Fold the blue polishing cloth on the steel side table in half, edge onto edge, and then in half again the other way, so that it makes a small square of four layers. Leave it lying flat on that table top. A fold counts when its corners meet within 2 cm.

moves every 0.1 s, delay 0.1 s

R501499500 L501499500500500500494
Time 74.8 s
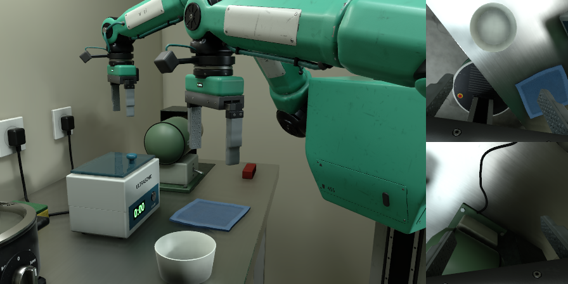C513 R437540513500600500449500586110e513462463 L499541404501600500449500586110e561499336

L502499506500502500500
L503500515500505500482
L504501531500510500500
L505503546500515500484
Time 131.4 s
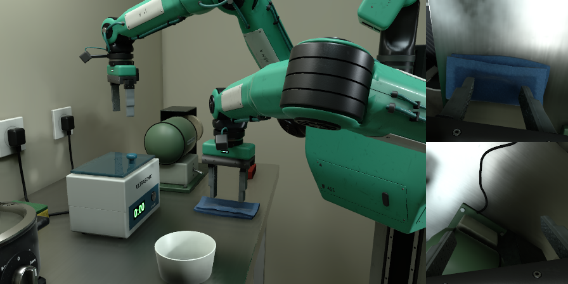C513 R437541513500600500449500586110e513463463 L508581457500600501407500537080e536508369

L502505500500495500520
L502505500500495500500
L502505500500496500500
L502505500
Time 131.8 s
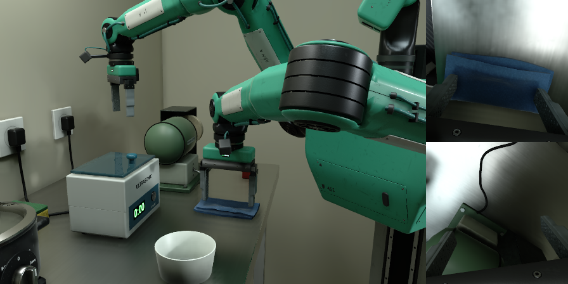C513 R437541513500600500449500586110e513463463 L509583457500600500405500531100e536509370

L501505500
L501505500
L501505499
L501505499
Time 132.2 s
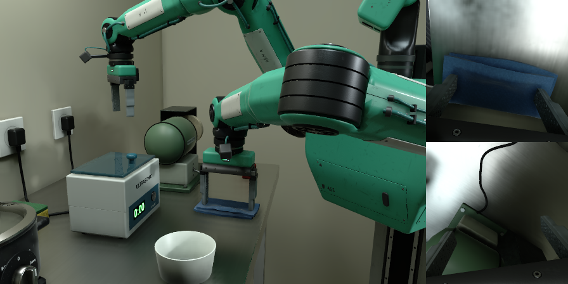C513 R437541513500600500449500586110e513463463 L509586457500600500405500530100e535510370

L501505500
L501499500500500500493
hold
hold
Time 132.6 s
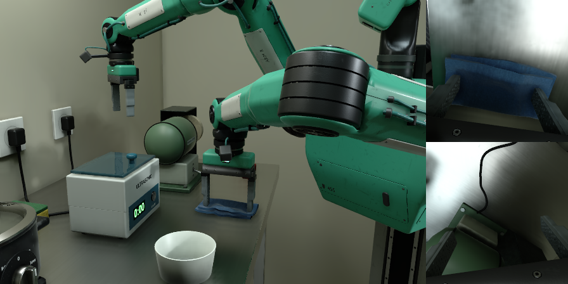C513 R437540513500600500449500586110e513463463 L509586457500600500405500530093e535510370

hold
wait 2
L501500499500500500492
hold
L501500499500500500490
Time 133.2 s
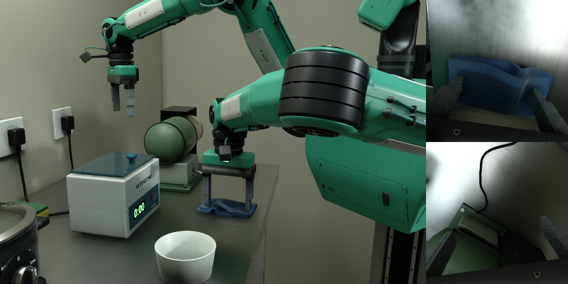C513 R437541513500600500449500586110e513463463 L508586457500600500405500530085e535511370

L501500498500500501490
L501500498500500501490
L501500498500500500490
L501500498500500500490
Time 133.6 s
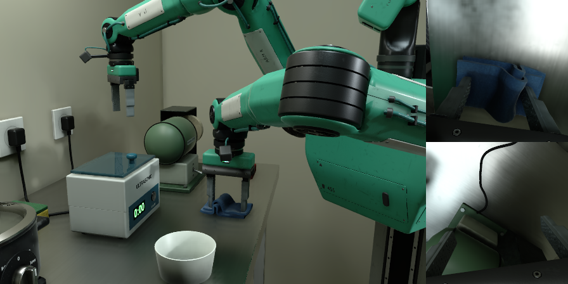C513 R437540513500600500449500586110e513463463 L508586457500600500405500530065e535510370

L501500498500500500490
L501500498500500500490
L500500498500500500490
L500500498500500500490
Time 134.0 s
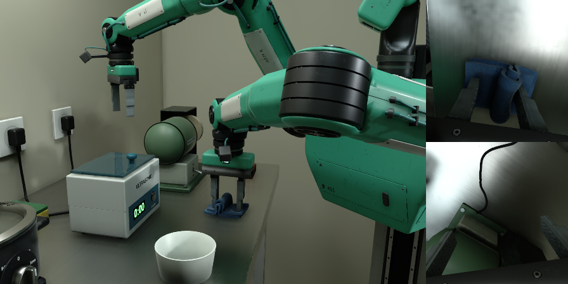C513 R437540513500600500449500586110e513463463 L508586456500600500405500530046e535511369

L501500498500500500490
L501500498500500500490
L501500499500500500490
L501500499500500500490
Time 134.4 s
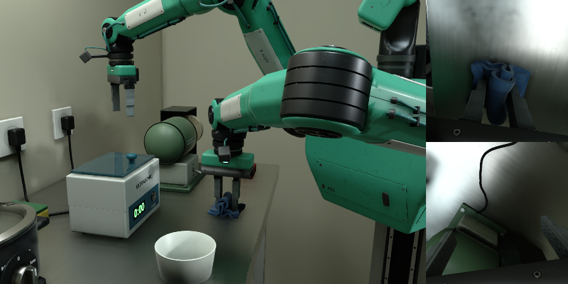C513 R437541513500600500449500586110e513463463 L508586456500600500405500530026e535511369

L501500499500500500490
L502500500500500500491
L502500500500500500491
L502500500500500500493
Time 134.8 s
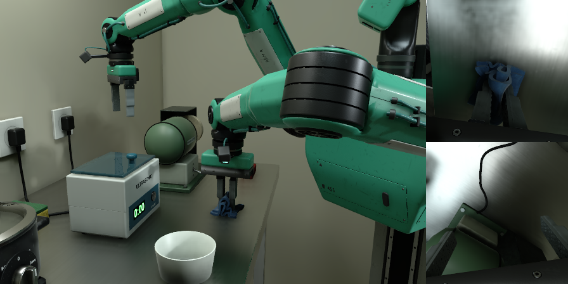C513 R437541513500600500449500586110e513463463 L508586456500600500405500530013e535511369

L501500500500500501494
L501497500500500501494
L502494500500500500494
L502492499500500500494
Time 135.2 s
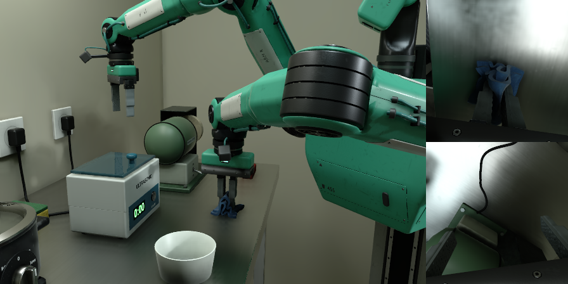C513 R437541513500600500449500586110e513463463 L508586456500600500405500530011e535510369

L501493499
hold
L501498500
hold
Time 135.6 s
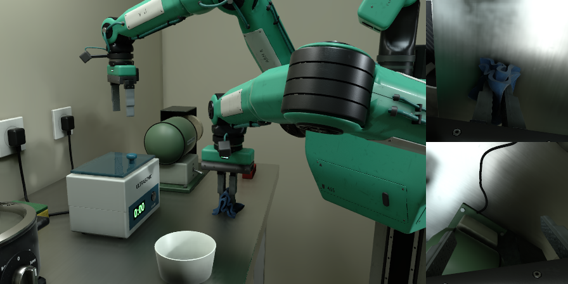C513 R437541513500600500449500586110e513463463 L508584455500600500405500530011e536509368

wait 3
L501501500
L501503500500499501500
L502505500
L502505500500500500513
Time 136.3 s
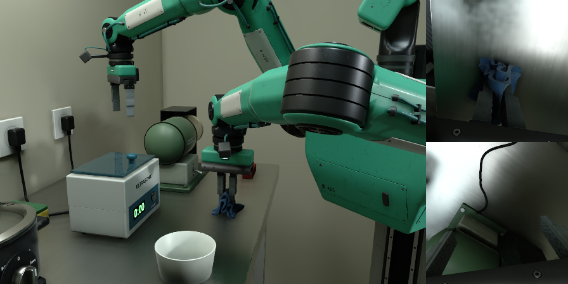C513 R437541513500600500449500586110e513463463 L508585456500600500404500529011e536510369

L501503500
L501501500500500501521
L502499501
L502499501500500500515
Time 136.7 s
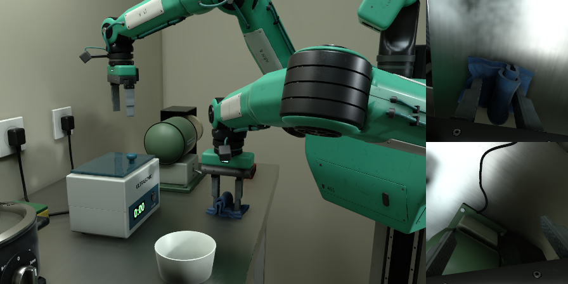C513 R437541513500600500449500586110e513463463 L508586456499600500404499529039e535510369

L502499502
L502500501500500500515
L502499501
L501499501500500500516
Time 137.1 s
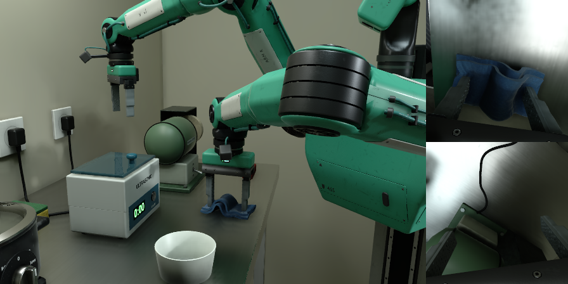C513 R437541513501600500449500586110e513463463 L508586456500600500404500529069e535510369

hold
L502500501500500500515
hold
L502499501
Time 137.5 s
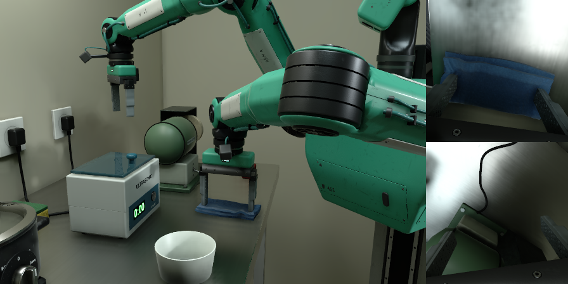C513 R437541513501600500449500586110e513463463 L509586457500600500404500529100e535510370

hold
hold
L501495500
L501491500501500500490
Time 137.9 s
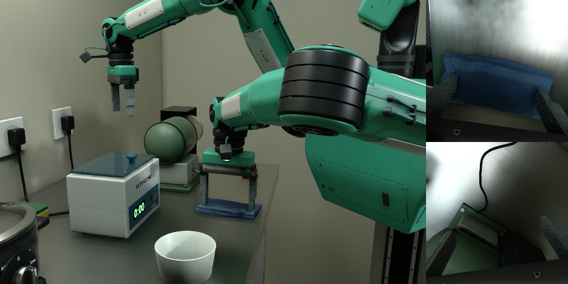C513 R437541513501600500449500586110e513463463 L509585457500600500404500529100e535510370

L501489500501500501490
L502490499500500501460
L502493499500500500460
L501497500500500500462
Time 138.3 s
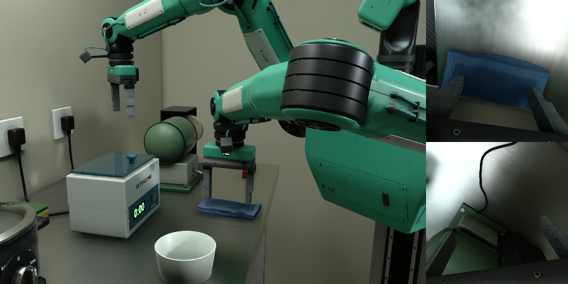C513 R437540513500600500449500586110e513463463 L509582457499600500404499529063e536508370

hold
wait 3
L502500499500499500516
L502502497500498500500
L501503496500498499500
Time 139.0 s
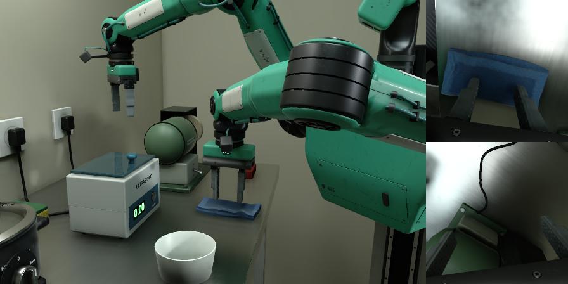C513 R437541513500600500449500586110e513463463 L509582457499600500404499529046e536508370

L501504496500497499500
L502504496500497500500
L502504497
L502505498
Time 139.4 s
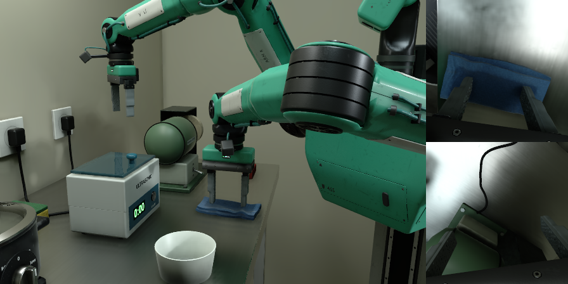C513 R437541513501600500449500586110e513463463 L509584456500600500403500525062e536509368

L501505499
L501505500
L501505500
L502505500
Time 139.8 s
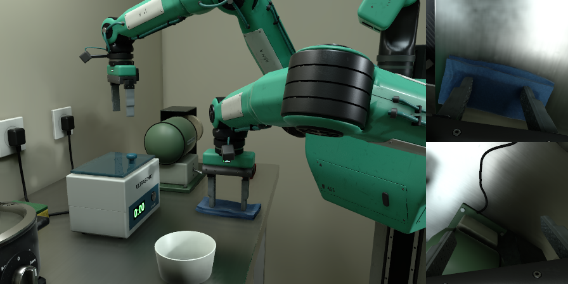C513 R437541513500600500449500586110e513463463 L509586455500600500403500525062e536510368

L502505500
L501499500
L501498500
hold
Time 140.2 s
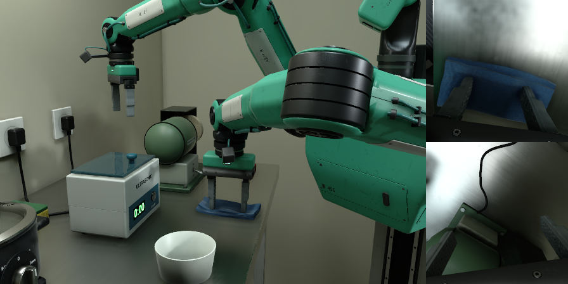C513 R437541513500600500449500586110e513463463 L509586455500600500403500525062e536511368

hold
hold
hold
L501501499500500500495
L501501499500500500490
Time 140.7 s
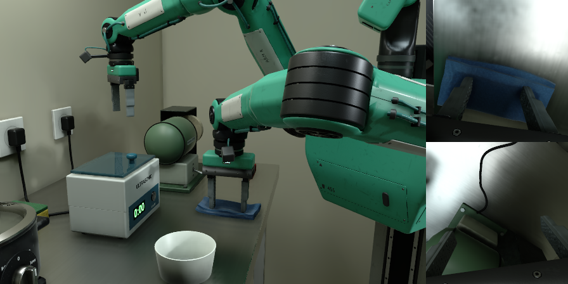C513 R437541513500600500449500586110e513463463 L509586455500600500403500525062e536511368

L501501498
L501501498500500500490
L501501498
L501500498500500500492
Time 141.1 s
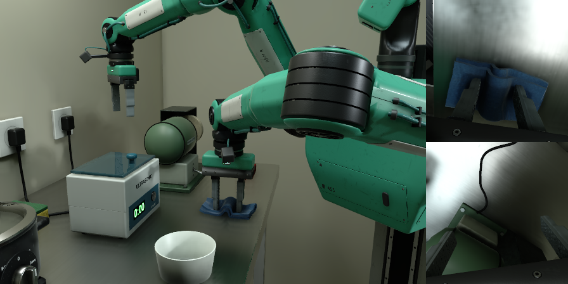C513 R437540513500600500449500586110e513463463 L508587455500600500403500525043e536511368

hold
L501501498500500500490
L501501498
L501500498500500500490
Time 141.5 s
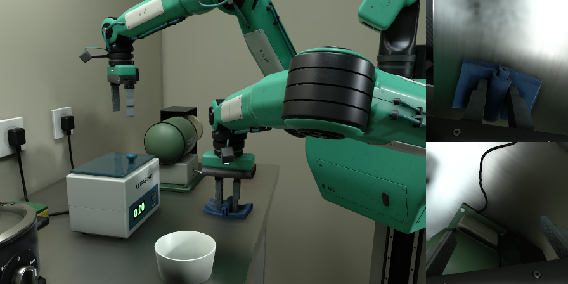C513 R437541513500600500449500586110e513463463 L508587454500600500403500525025e536511367

L501500498
L501501498500500500492
L501501497500500500492
L501501497500500500495
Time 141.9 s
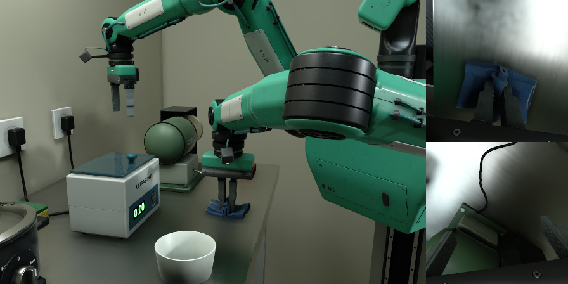C513 R437541513500600500449500586110e513463463 L508587454500600500403500525010e536511367

L501501498500500500495
hold
hold
L501494499
L501486499500500501500
